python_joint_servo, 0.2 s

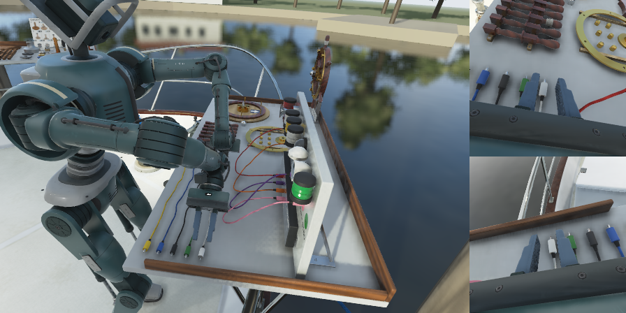R joints 98 17 -129 99 84 -106 -9, 412 -242 940, -1 -81 -59, -100 1 1, 27. L joints 97 16 -128 99 83 -107 -10, 416 234 941, 0 81 -59, 100 -1 -1, 27. Torso joints 440. Base. Camera 516 -734 1494, -6 85 -52, 99 10 6
right.servo_j([1.705, 0.298, -2.249, 1.735, 1.462, -1.856, -0.155])
right.gripper.move(0.027)
left.servo_j([1.696, 0.283, -2.229, 1.720, 1.454, -1.865, -0.168])
left.gripper.move(0.027)
torso.move(0.440)
base.move(0.000, 0.000, 0.000)

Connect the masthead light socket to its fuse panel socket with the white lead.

right.servo_j([1.677, 0.292, -2.259, 1.716, 1.442, -1.840, -0.153])
left.servo_j([1.670, 0.281, -2.241, 1.703, 1.432, -1.847, -0.166])
